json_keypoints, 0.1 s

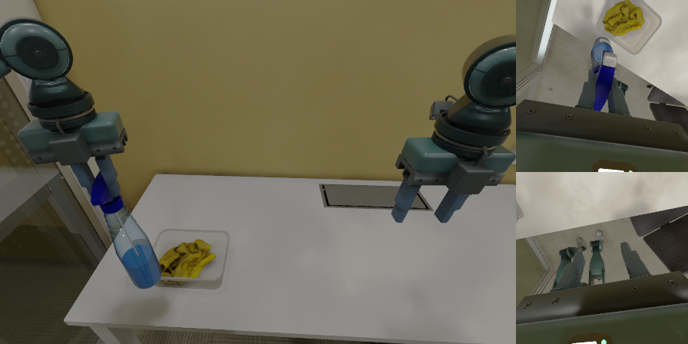R 381 -251 1127, 0 0 -100, -1 -100 0, 58. L 422 251 1140, -2 -1 -100, 27 -96 1, 19. Base. Head 0 37. Camera 116 1 1403, 80 0 -60, 0 -100 0
{"right": {"points": [380.8, -251.5, 1247.3, 381.1, -212.6, 1127.3, 380.4, -290.2, 1127.3]}, "left": {"points": [424.0, 252.7, 1260.3, 427.1, 232.5, 1140.5, 416.9, 269.8, 1140.2]}, "base": [0.0, 0.0, 0.000], "head": [-0.002, 0.640]}

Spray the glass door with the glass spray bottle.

{"right": {"points": [380.8, -252.0, 1246.8, 381.2, -213.1, 1126.8, 380.5, -290.7, 1126.8]}, "left": {"points": [424.4, 252.0, 1261.3, 425.1, 240.9, 1141.4, 419.8, 260.1, 1141.2]}, "head": [0.000, 0.640]}
